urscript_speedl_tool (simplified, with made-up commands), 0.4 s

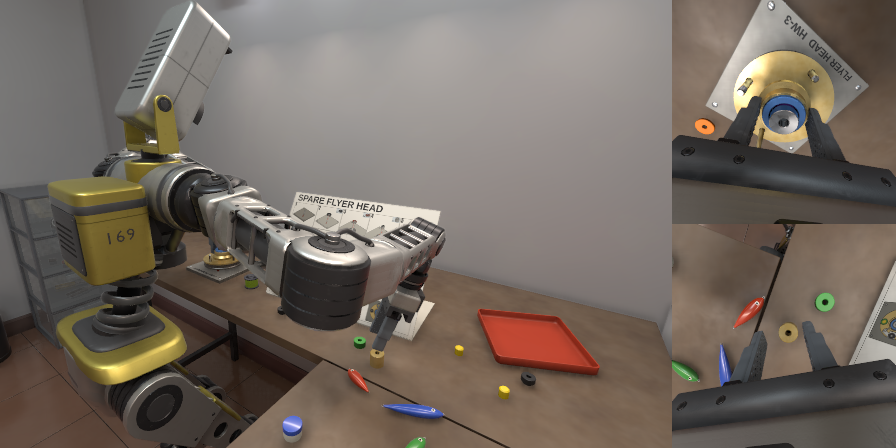R 85 385 564, -34 94 0, 1 0 100, 43. L -357 390 1022, 0 100 0, -98 0 18, 53. Base. Camera 453, 0 28 96, 100 -1 0

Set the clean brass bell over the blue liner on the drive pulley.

right: speedl(in_tool([-0.004, 0.000, 0.012, 0.00, 0.00, 0.00]), a=5)
right: rq_move(154)
left: speedl(in_tool([-0.001, 0.000, -0.003, 0.00, 0.00, 0.00]), a=5)
left: rq_move(97)
set_base([0.000, 0.000, 0.000])
